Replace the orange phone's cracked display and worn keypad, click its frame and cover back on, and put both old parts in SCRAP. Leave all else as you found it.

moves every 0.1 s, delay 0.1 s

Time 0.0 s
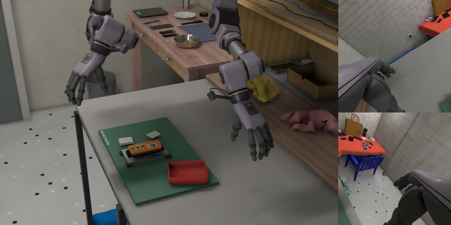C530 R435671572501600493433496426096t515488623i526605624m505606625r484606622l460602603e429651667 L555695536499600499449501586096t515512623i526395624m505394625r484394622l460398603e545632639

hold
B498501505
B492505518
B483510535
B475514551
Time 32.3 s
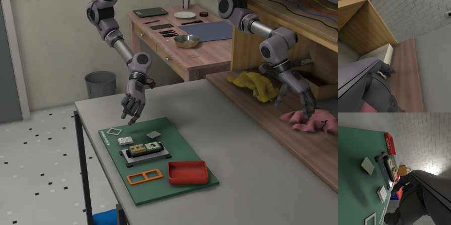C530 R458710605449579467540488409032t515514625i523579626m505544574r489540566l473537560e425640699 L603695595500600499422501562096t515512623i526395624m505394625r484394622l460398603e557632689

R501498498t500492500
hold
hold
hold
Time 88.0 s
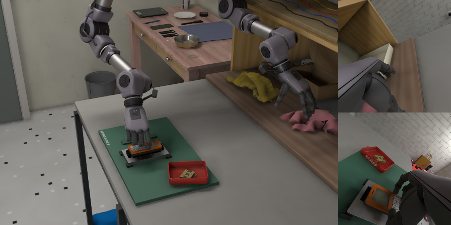C530 R475719571501600497525496403018t516523608i523570609m505543574r489540566l473538559e425647661 L603695595500600499422501562096t515512623i526395624m505394625r484394622l460398603e557632689

R498508502
hold
Rt500499502
hold
Rt500498503
R498509503t500495503i500503501
R498511504500501500500t500494503
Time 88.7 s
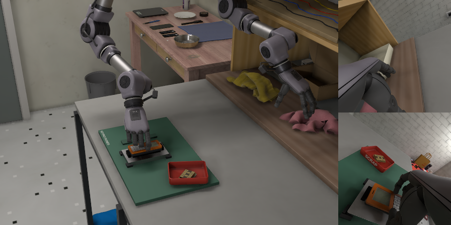C530 R475719571502600496524496403019t515523607i523570609m505543574r489540566l473538559e425647661 L603695595500600498422501562096t515512623i526395624m505394625r484394622l460398603e557632689

R497513505i500504501
R496515507t500494504i500505502
R496516507501502501500t500493505
R496516507i500505503
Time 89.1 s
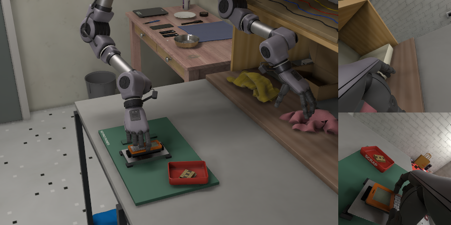C530 R475719571502600496523496403019t515523605i523571608m505543574r489540566l473538559e426647662 L603695595500600498422501562096t515512623i526395624m505394625r484394622l460398603e557632689

Rt500491506i500505504
Ri500506504
Rt501490507
Rt501487506i501509504
R496517507i501510504
Rt501487506i501511504
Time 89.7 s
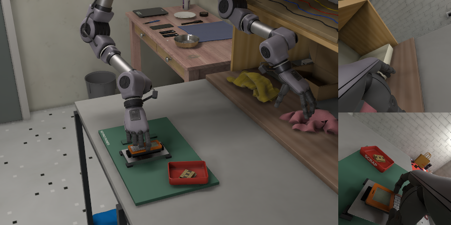C530 R475719571502600497523496403021t516522607i523573609m505543574r489540566l473538559e425647662 L603695595500600498422501562096t515512623i526395624m505394625r484394622l460398603e557632689

hold
Rt501487505
Rt501486505i501509503
hold
Rt501485505i500502501
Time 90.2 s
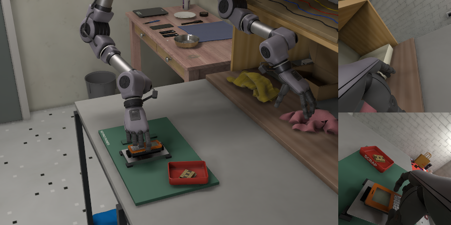C530 R475719571502600497523497403026t516522607i524582612m505543574r489540566l473538559e425647661 L603695595500600498422501562096t515512623i526395624m505394625r484394622l460398603e557632689

Ri500494498
R497515507t501478507i500499502
R498509506t501471510i500504506
R500499504499501501500t501471509
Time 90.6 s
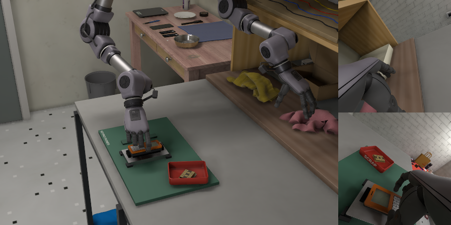C530 R475718570502600498523497403030t516517611i524582615m505543574r489540566l473538559e425647661 L603695595500600498422501562096t515512623i526395624m505394625r484394622l460398603e557632689

R500489504499500501500t501473506i500502503
R498470497t499502500
R488458494498499500500t499514499
R483462496499498500500t499515499
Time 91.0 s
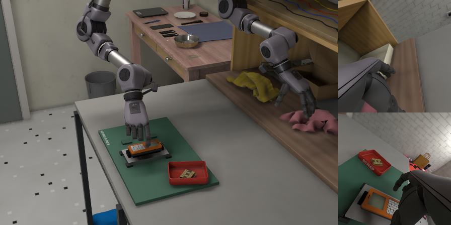C530 R473708570501600496523496403047t516501618i524584618m505543574r489540566l473538559e418643659 L603695595500600498422501562096t515512623i526395624m505394625r484394622l460398603e557632689

R484472497
R489483498
hold
hold
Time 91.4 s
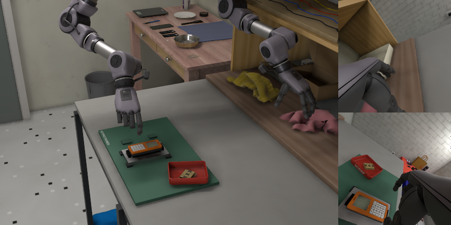C530 R468700569501600496524496403039t516509617i524584618m505543574r489540566l473538559e408636655 L603695595500600499422501562096t515512623i526395624m505394625r484394622l460398603e557632689

hold
R500500499
R502504500t500504495i500496495
R507510501t500507492i500493492
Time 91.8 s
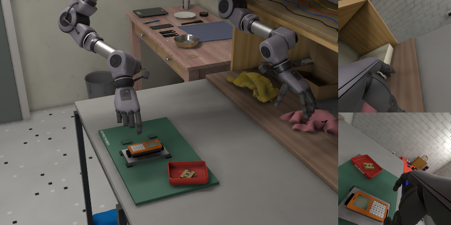C530 R468700569501600496524496403037t516510615i524582616m505543574r489540566l473538559e409636655 L603695595500600499422501562096t515512623i526395624m505394625r484394622l460398603e557632689

R511516502t500509493i500491493
R512519503t500509496i500496497
R511520503t500503499i500497500
R510519502500499500500t500504500i500496500
